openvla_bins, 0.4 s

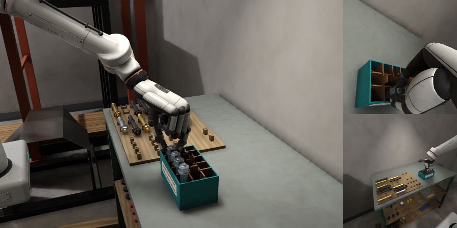R -1 89 878, 4 97 24, 98 2 -22, 7, tips 21 47 176, 22 87 178, 9 64 89, -14 61 79, -31 59 72. Base. Camera 553, -3 -92 -40

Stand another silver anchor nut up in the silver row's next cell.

128 128 128 128 128 128 21 127 116 131 126 141 131 128 128 128 128 128 128 128 128 128 128 128 128
